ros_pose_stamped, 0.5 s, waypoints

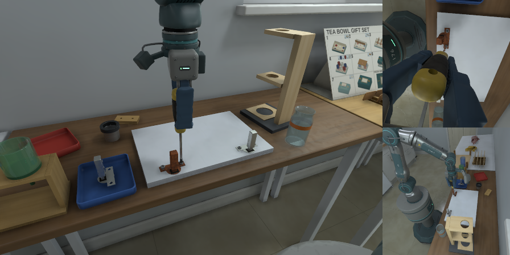R 444 24 153, 0 0 -100, 93 -36 0, 26. Base. Camera 88 210 378, 73 -43 -53, -50 -86 1
pose: {position: {x: 0.4443, y: 0.0240, z: 0.1525}, orientation: {x: 0.825, y: 0.566, z: -0.001, w: 0.000}}
gripper: {position: 0.0265}
base: {forward: 0.0000, left: 0.0000, turn_left: 0.000}

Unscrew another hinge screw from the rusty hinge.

pose: {position: {x: 0.4484, y: 0.0262, z: 0.1486}, orientation: {x: 0.476, y: 0.879, z: -0.002, w: 0.000}}
gripper: {position: 0.0185}
base: {forward: 0.0001, left: -0.0002, turn_left: 0.000}
